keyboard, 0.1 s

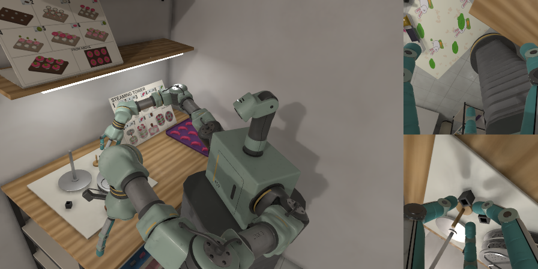R -383 836 1030, -37 91 -21, 82 21 -53, 32, tips 0 -30 147, 10 6 147, -27 15 146. L -130 616 432, 0 100 0, -44 0 90, 142, tips 0 82 147, 71 -41 147, -71 -41 147. Base. Camera 1721, 7 55 83, 99 -13 0

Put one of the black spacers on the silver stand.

R> a2 f4 s1 x1
